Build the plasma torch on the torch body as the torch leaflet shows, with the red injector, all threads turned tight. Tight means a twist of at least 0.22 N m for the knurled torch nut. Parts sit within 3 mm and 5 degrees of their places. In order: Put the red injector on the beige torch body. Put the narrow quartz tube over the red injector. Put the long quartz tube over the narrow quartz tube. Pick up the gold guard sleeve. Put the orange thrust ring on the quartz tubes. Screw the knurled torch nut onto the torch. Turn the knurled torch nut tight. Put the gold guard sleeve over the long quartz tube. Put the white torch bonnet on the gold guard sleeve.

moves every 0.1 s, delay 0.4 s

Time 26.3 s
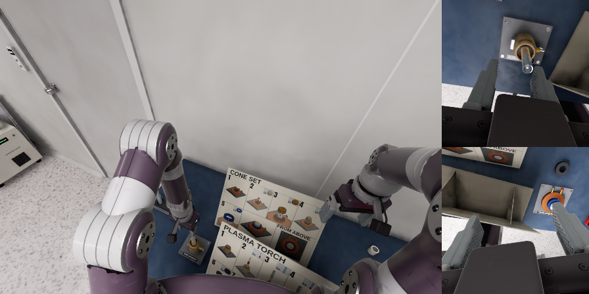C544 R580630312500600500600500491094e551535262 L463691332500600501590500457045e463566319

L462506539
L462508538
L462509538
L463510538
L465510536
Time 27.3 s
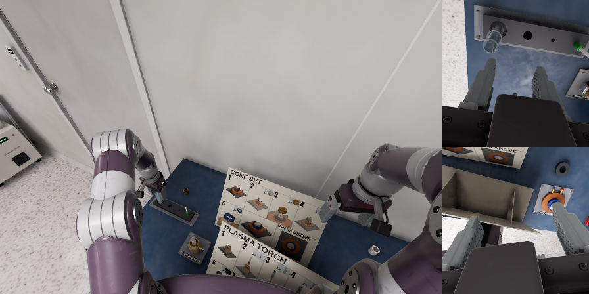C544 R580630311500600501600500491094e551535261 L426697372501600500590499457050e436582331

L500499499500500501500
hold
hold
L500504502
L500510503500500500487
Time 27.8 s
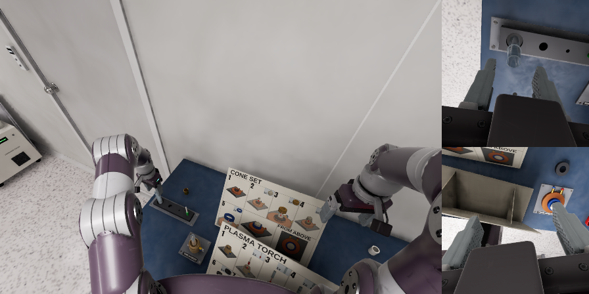C544 R580630311500600500600500491094e551535261 L421698377501600500590499457050e433588333

L500518502
L500522501
L500519500
L500514499
L500508499
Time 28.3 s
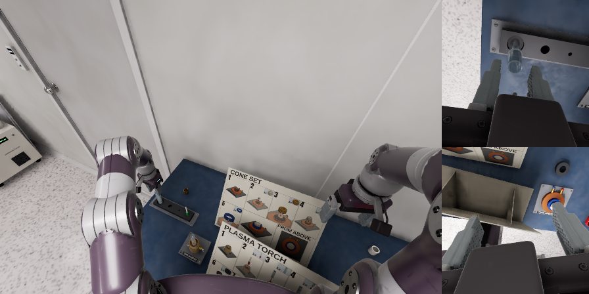C544 R580630311500600500600500491094e551535261 L421702378500600500590500457037e433590334

hold
hold
L501499499501500500463
hold
hold
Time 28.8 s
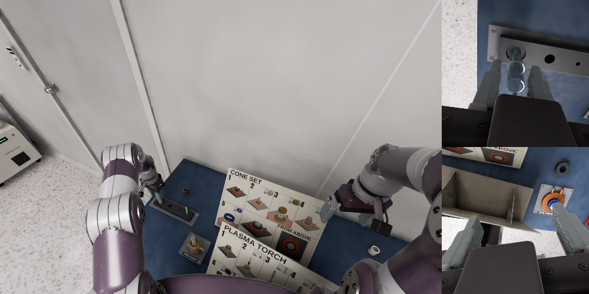C544 R580630311500600500600500491094e551535261 L421710379500600500590500457037e433598336

hold
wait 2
L500489499
L501477498
L506466492
L513461484
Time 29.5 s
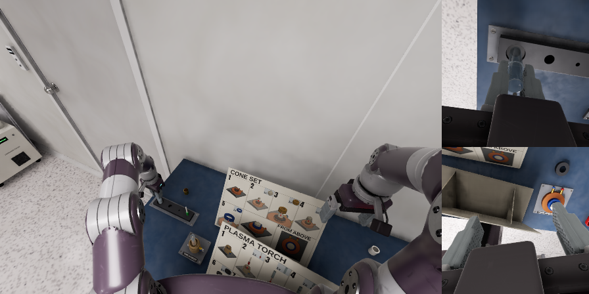C544 R580630311500600500600500491094e551535261 L421710379500600500590500457020e433598336

L522462475
L529466468
L533471463
L535474461
L536477460
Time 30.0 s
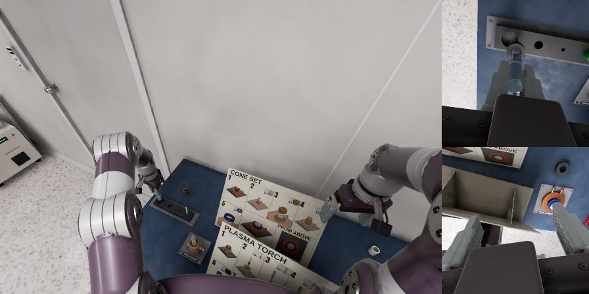C544 R581630311500600500600500491094e551535261 L424695375500600502590501457020e435585332

L536480459
L536482458
L537484458
L538486458
L538490458
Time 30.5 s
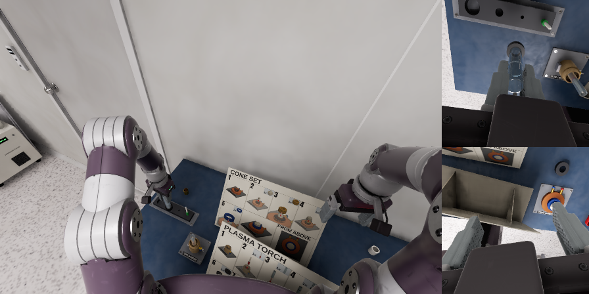C544 R580630311500600500600500491094e551535261 L442681355499600501590501457020e445565321

L535495460
L530501465
L519506477
L509509489
L503507496499499499500
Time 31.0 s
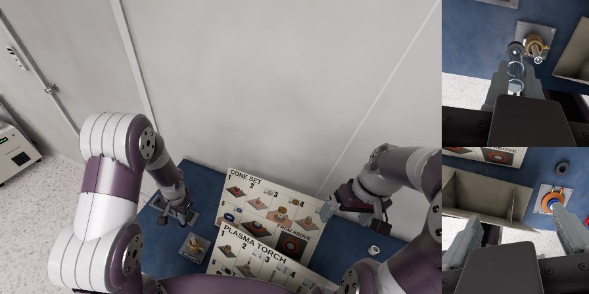C544 R580630312500600500600500491094e551535262 L462674334499600501590502457020e458553307

hold
hold
hold
hold
L499501499
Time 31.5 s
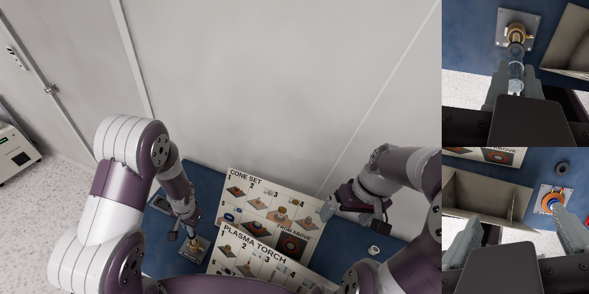C544 R580630312500600500600500491094e551535261 L469677326500600500591500458020e464553305

L499502499
L500502499
L500502500
L500502500
L499502499
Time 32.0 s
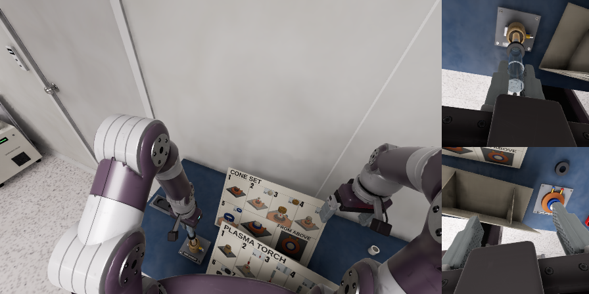C544 R580630312500600500600500491094e551535262 L469678326500600500591500458020e464553305

L499502499
L499502499
L500503499
L500504499
L500505499
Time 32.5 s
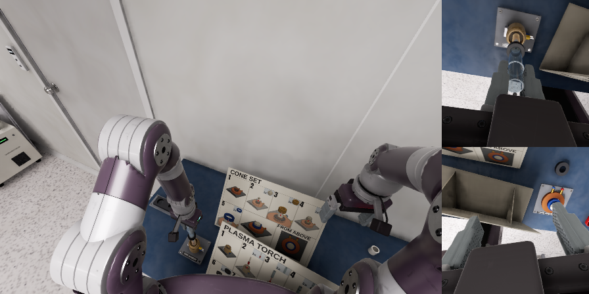C544 R580630312500600500600500491094e551535261 L469679326500600500591500458020e464555306

L499505499
L499505499
L499505499
L499506499
L500506500
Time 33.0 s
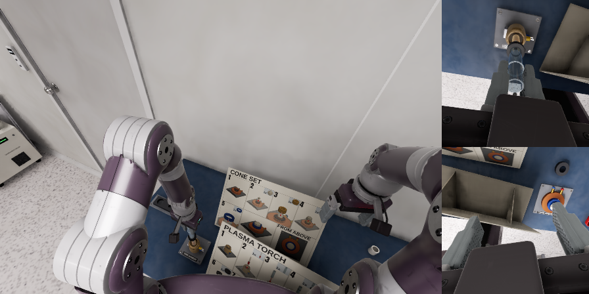C544 R580630312500600500600500491094e551535261 L469682326500600500591500458020e465556308

L500505500
L500504499
L499504499
L499505499
L500505499
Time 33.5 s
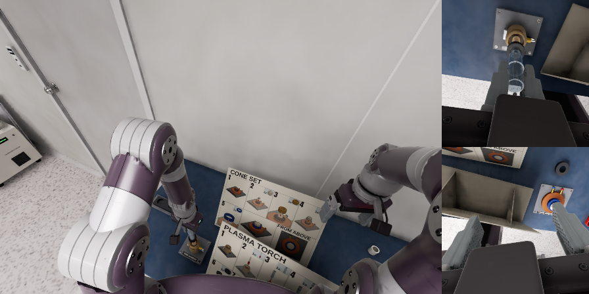C544 R580630312500600500600500491094e551535261 L469685326500600500591500458020e465559311

L500504499
L500504499
L500505499
L499505499
L499505499
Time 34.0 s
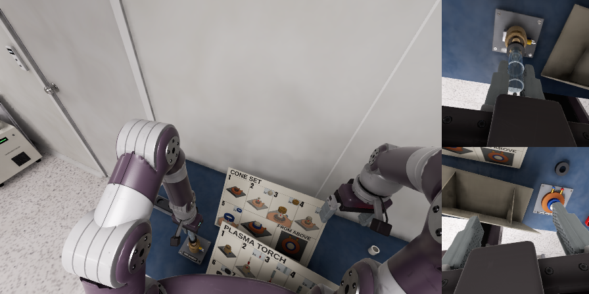C544 R580630312500600500600500491094e551535261 L469688326500600500591500458020e466561313

L499504499
L500504499e501504507
Re501497502 L500505499e502504510
L500505499e501505508
L499505499e500505504
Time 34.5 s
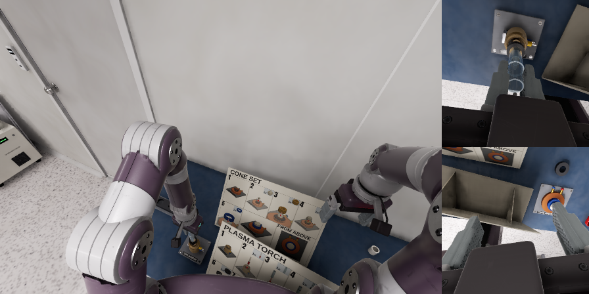C544 R580630312500600500600500491094e551535261 L469691326500600500591500458020e466564315

L499504499e500504503
L499503499e500504503
L500502499e500502502
L500501499e500502501
L500501499e499502501
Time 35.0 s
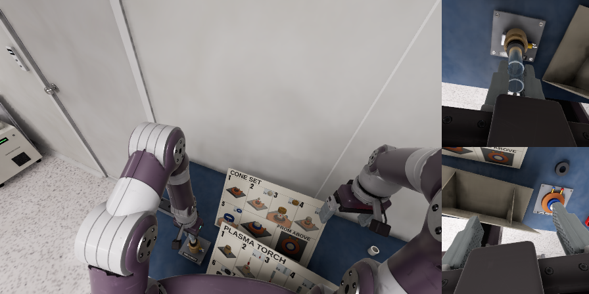C544 R580631312500600500600500491094e551535262 L469694326500600500591500458020e467567318

L499502499e499503502
L499503499e500504503
L500503499e500504503
L500503499e501504502
L500503499e501504502
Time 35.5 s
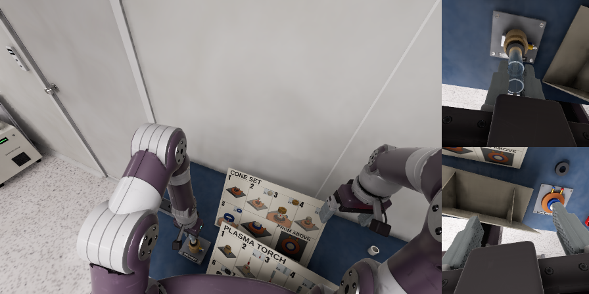C544 R580630312500600500600500491094e551535262 L469696326500600500591500458020e467568319

L499503499e499504503
L499503499e499503503
L500502499e500503503
L500501499e500502503
L500501500e500502502
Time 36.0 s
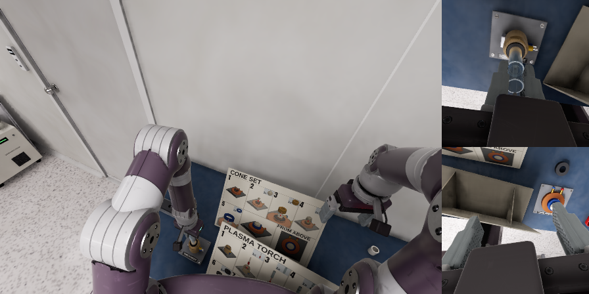C544 R580630312500600500600500491094e551535262 L469698326500600500591500458020e468570320

L499502499e499502502
L499503499e499503502
Le500504502
L499500500
hold
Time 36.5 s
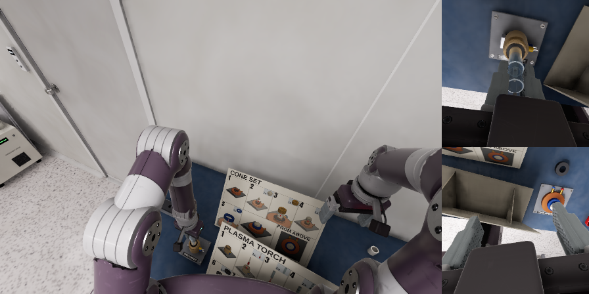C544 R580631312500600500600500491094e551535262 L469699326500600500591500458020e468572322

hold
hold
hold
hold
L500500499500501500525
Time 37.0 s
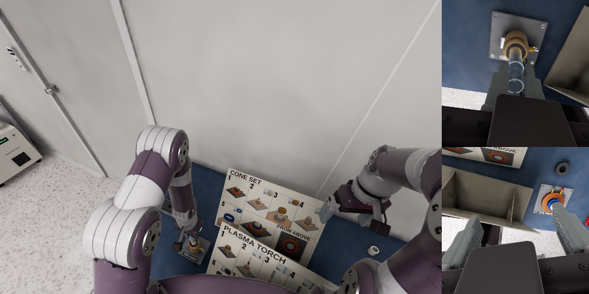C544 R580631312500600500600500491094e551535262 L469699326500600500591500458020e468572322

hold
hold
hold
L499497499
L499489499
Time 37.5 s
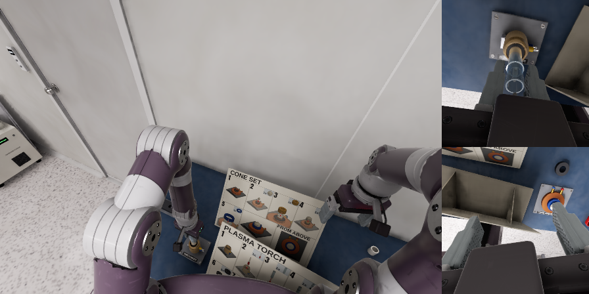C544 R580631312500600500600500491094e551535262 L469699326500600500590500457043e468572322

L499481500
L499477501
L499478506500499500503
L498482520
L496488536500500500500
L492498545
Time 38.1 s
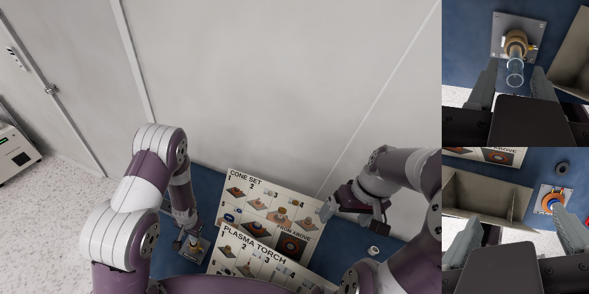C544 R580631312500600500600500491094e551535262 L469695326500600500590500457045e467568319

L489508548500500500504
L487516548
L487520547
L486522545
L486524544
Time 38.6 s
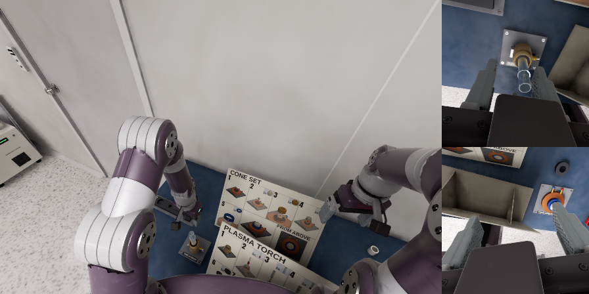C544 R580631312500600501600500491094e551535262 L467688340500600500590500457048e463564319

L486526543
L486528542501500500503
L486529542
L486529541
L486528537
